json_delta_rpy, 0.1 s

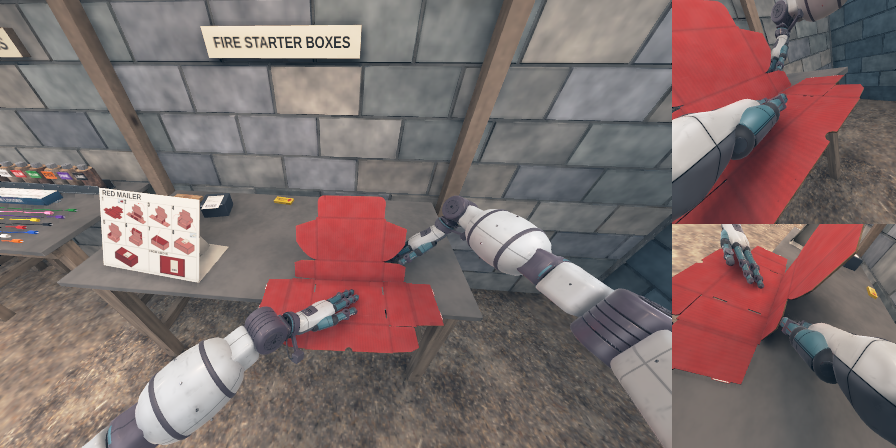R 798 -258 802, -16 -15 -97, 13 98 -17, 35, tips 73 128 92, 37 178 119, 6 189 126. L 548 44 742, 5 -39 -92, -83 50 -26, 36, tips 72 -128 92, 38 -178 120, 6 -190 126. Base. Camera 199 8 1455, 78 7 -62, 10 -100 0

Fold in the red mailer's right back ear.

{"right": {"position": {"x": 1.0, "y": 0.1, "z": -0.9}, "grip": 0.30}, "left": {"grip": 0.17}}
